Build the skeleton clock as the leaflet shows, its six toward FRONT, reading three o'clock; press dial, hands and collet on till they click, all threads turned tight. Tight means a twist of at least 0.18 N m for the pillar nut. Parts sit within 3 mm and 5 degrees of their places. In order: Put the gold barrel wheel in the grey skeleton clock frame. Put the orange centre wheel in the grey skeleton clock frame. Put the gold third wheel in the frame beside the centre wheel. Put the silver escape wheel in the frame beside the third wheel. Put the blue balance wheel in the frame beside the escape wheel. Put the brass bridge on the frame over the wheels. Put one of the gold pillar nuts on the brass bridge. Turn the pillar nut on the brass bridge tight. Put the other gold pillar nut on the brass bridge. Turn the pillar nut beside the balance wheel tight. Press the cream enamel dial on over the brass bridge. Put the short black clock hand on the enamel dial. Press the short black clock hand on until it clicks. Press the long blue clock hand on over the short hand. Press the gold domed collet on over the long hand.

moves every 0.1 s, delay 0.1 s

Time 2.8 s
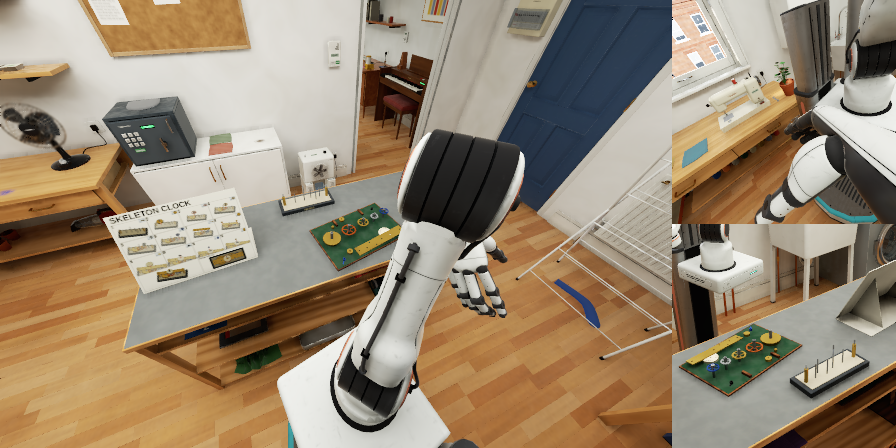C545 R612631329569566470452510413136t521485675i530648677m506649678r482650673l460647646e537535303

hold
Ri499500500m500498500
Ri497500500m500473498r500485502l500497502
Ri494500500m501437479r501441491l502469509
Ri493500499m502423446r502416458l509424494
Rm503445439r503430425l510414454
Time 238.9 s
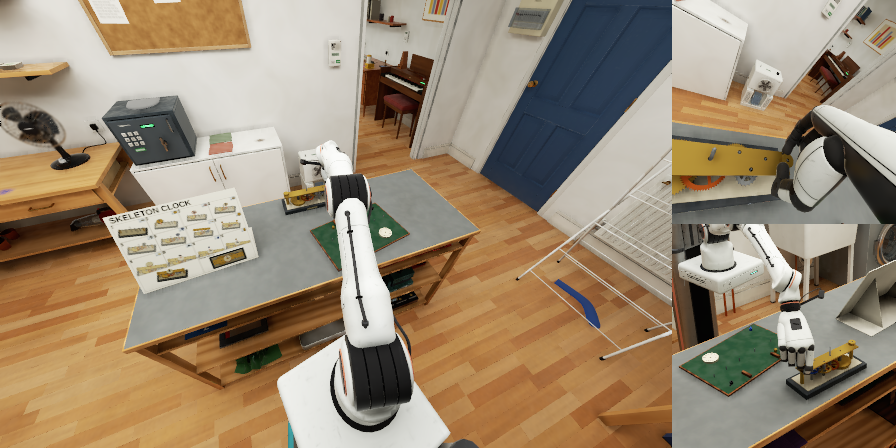C546 R497674492499600500520500598005t523548654i526585656m509564589r486560580l469560573e511584359

R504497497500519499500
R504497498500515499500
R504497498500510499500t507521490r499501500
R504497498500508499500
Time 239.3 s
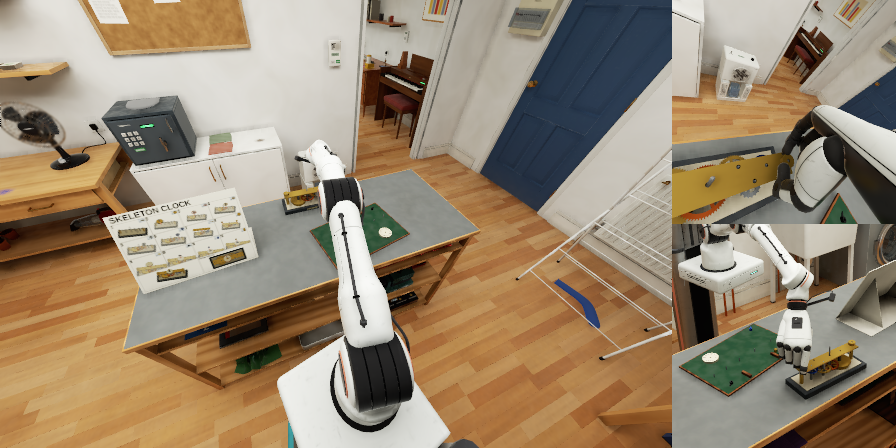C546 R497674492500600500542500591005t522547654i526584656m509564589r486560580l469560573e508588360

R504497497500508500500
R504497497500507500500
R505495498500506500500t500518492i503482491
R504495498500504500500t497513495i503483490
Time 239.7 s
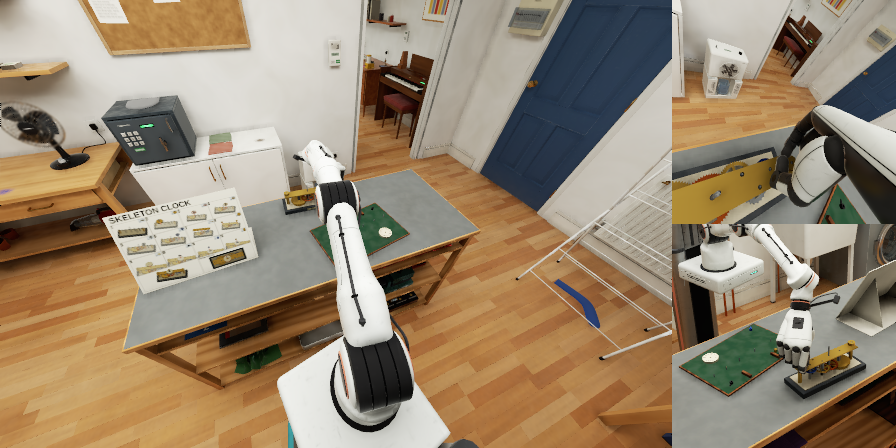C546 R497674491500600500551500586000t530559649i527576654m509564589r485561580l469560573e506591360

R504495498t497514494i503482489
Rt497516492i503481488
Rt497516492i503480488
Rt498516492
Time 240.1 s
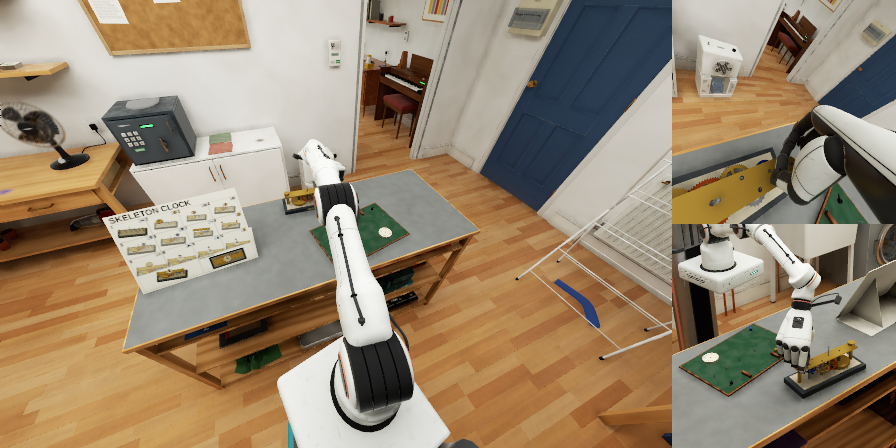C546 R497674492500600500553500585000t530560651i528575656m509564589r485561580l469560573e506592361

Rt497508495i502488492m500499504r500499502l501499502
R503495498t495494499i499506498m500499506r500499505l502497507
Rt494483503i497517501m500498513r500497512l501498507
Rt494482504i497518502m500499508l500498504
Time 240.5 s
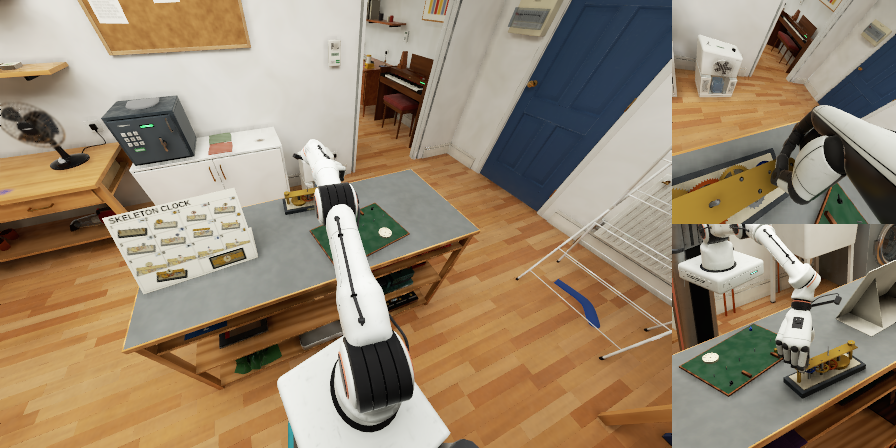C546 R497674491500600500553500585000t530559652i527575655m509563594r486559584l470558577e506592361

Rt495483505i498513502l500499502
Rt496490502i499504501m499500503r500500503l500500502
Rt499498499i500501500r500500502l500500502
Rt500502498m500500503l500500502
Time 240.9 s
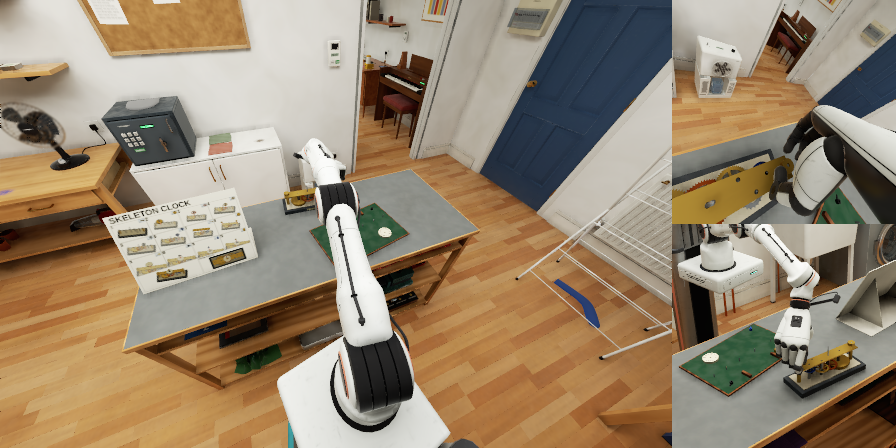C546 R497673492500600500553500585016t523539657i524591657m509562602r486557593l469557581e506591361

R500499498m500500503l501500502
Rt501502499l501500502
Rl501499502
hold
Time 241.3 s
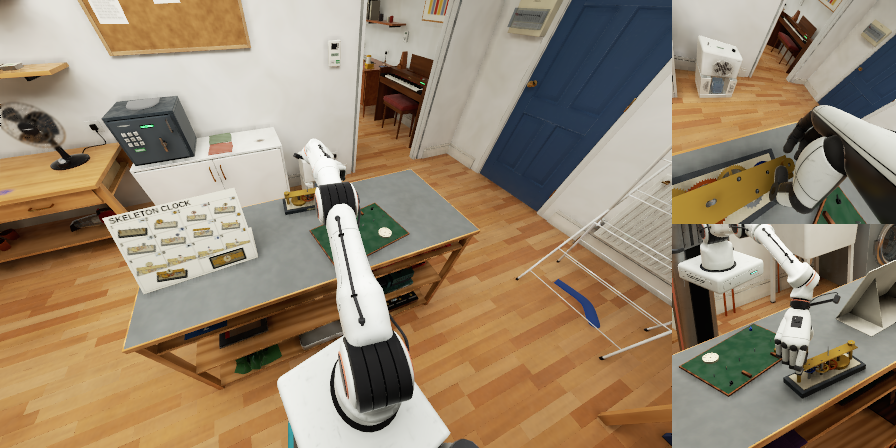C546 R497673492500600500553500585013t524542654i525592657m509561605r486557594l470556584e506591361

R500499498500498500500
R503499496500487500500
R507499493500476500500
R508499492500472500500
R504499496500474501500
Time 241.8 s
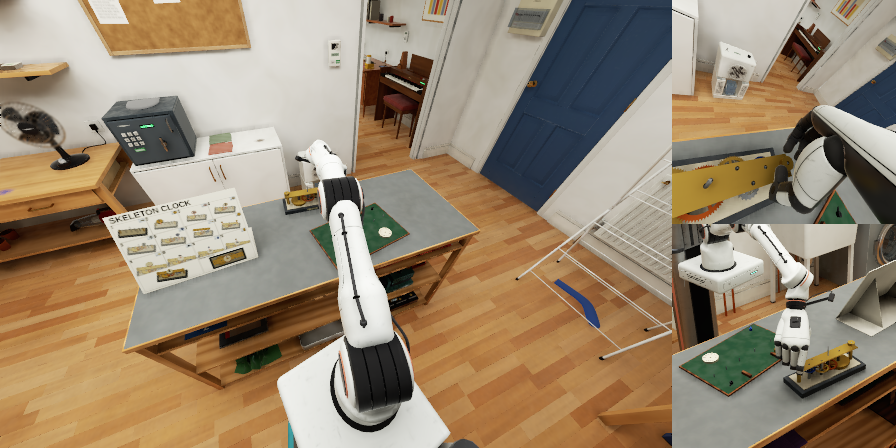C546 R499673490501600500531500595013t525542654i525592657m509561605r486557594l470556584e511582358

R501499499500475501500
R501499500500476501500
R500498500500476501500
R501498500500477502500
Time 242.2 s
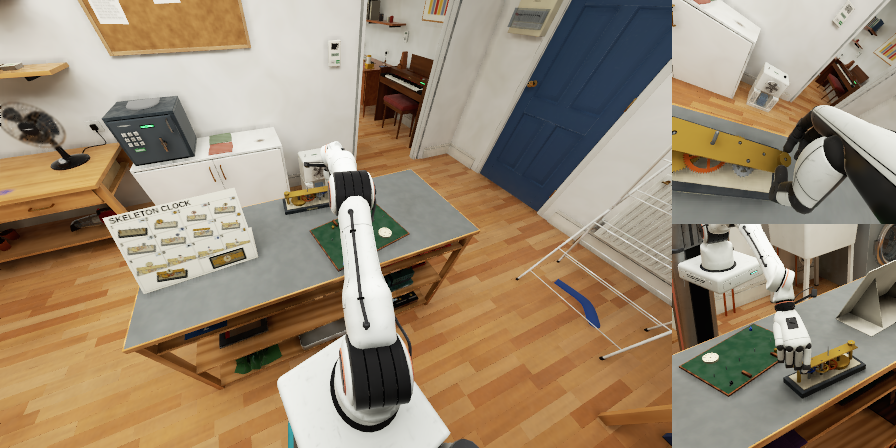C546 R499674490502600499494501600013t525542654i525592657m509561605r486557594l470556584e516581358

R500498500501478502500
R500499500501487502500
hold
R500499499500499501500
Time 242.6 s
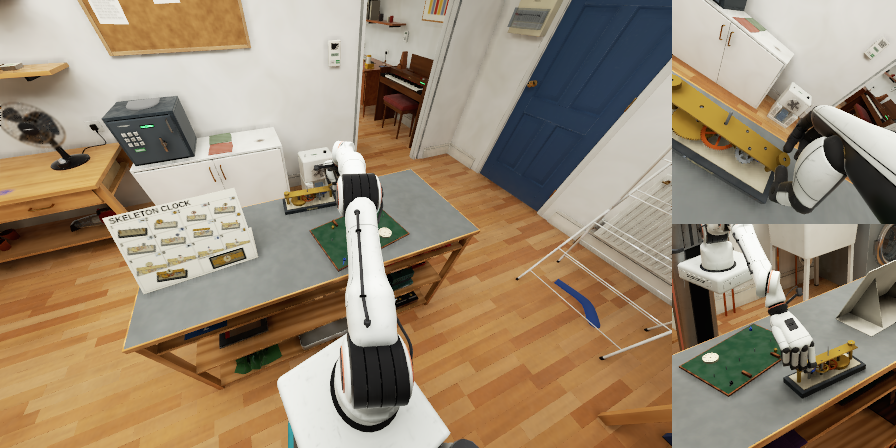C546 R499673490501600500469500595013t525542654i525592657m509561605r486557594l470556584e519584360

hold
hold
hold
hold
R500500498
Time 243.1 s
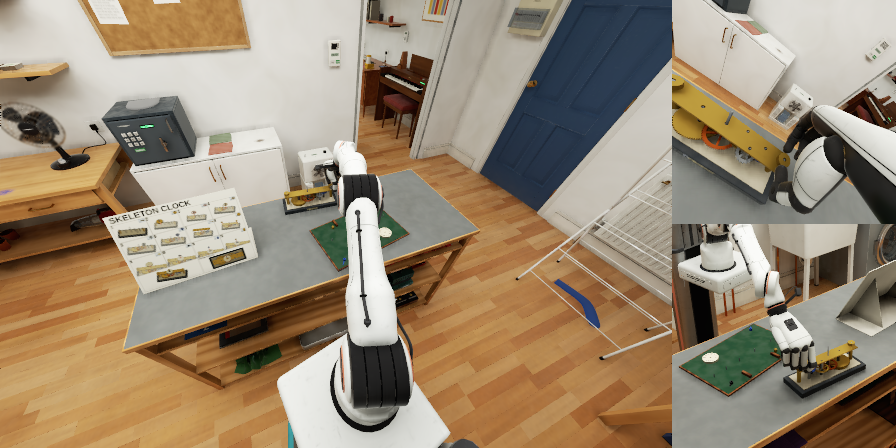C546 R499673490500600500469500595013t525542654i525592657m509561605r486557594l470556584e520584360

hold
hold
R500499499
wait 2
R492499488
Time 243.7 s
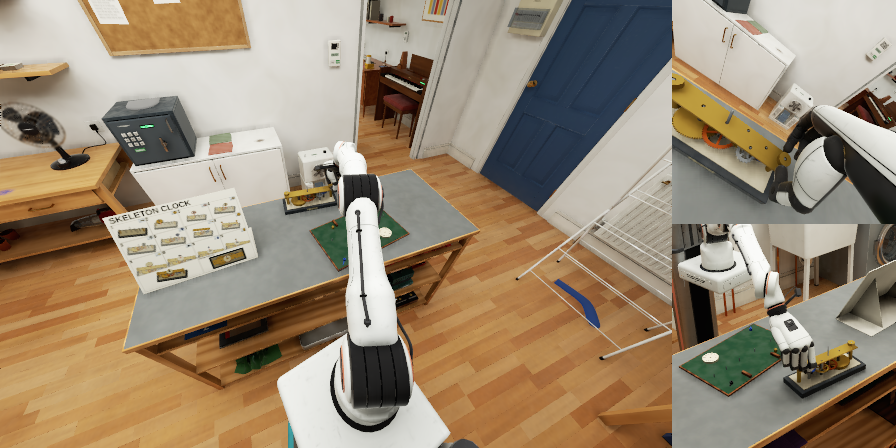C546 R499674490500600500469500595013t525542654i525592657m509561605r486557594l470556584e520584360

R487499479
R494498487
R507499502i500499500
R515499508
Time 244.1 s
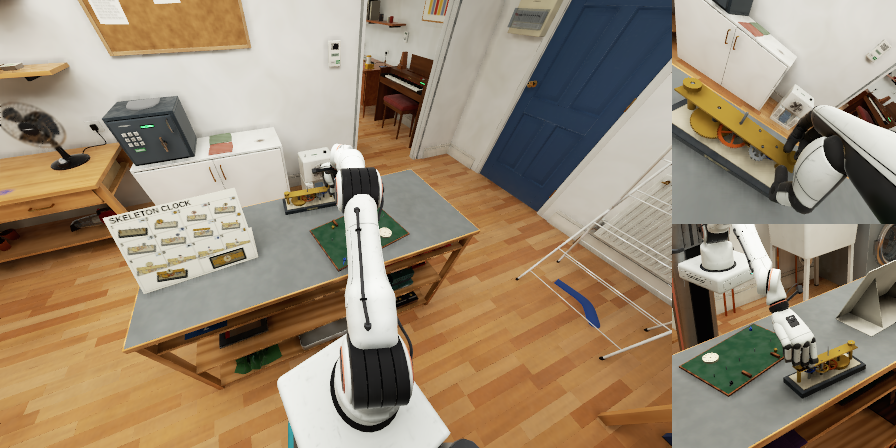C546 R497674486500600501469499595013t525542654i525592657m509561605r486557594l470556584e519579358

R519499506i500498499
R524499502i499497499
R521500500
R508499509i500494498
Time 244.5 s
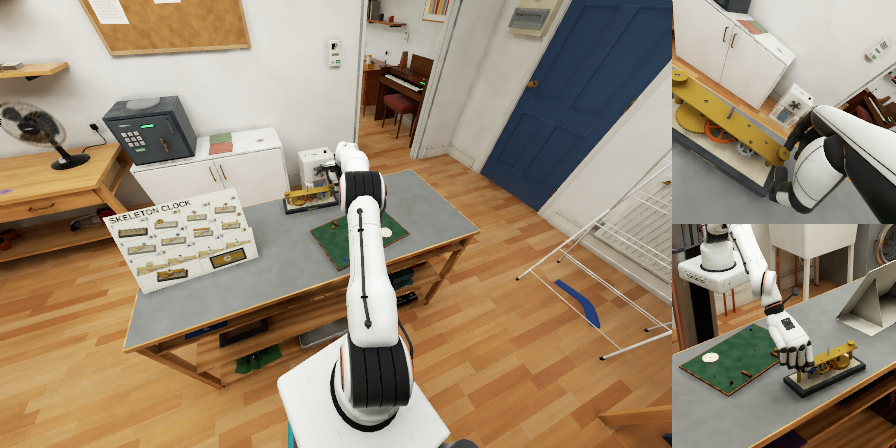C546 R504674488501600500468500595014t525542654i524593657m509562605r486557594l470556584e522581359

R496499522i500497499
R490500519i500500501
R488500503
R486497492i500501500
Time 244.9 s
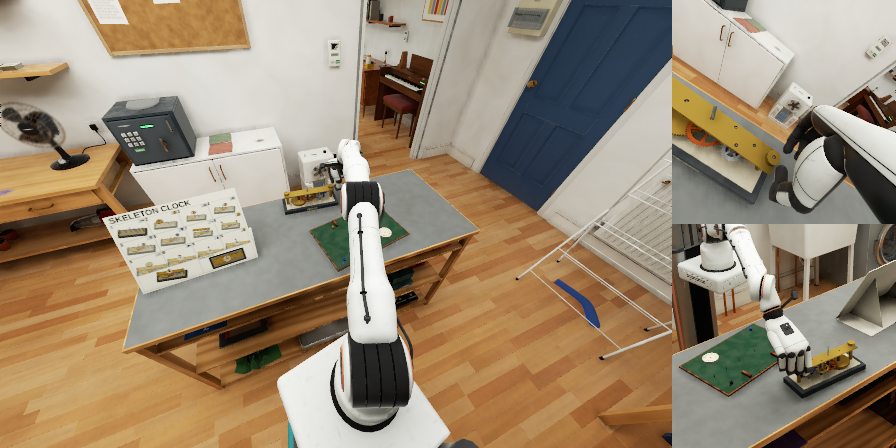C546 R503674495500600499469501595013t524542655i525590657m509561605r486557594l470556584e521592363

R482497490
R479498493t503502500
R477498497t506504499
R487499498t506508498
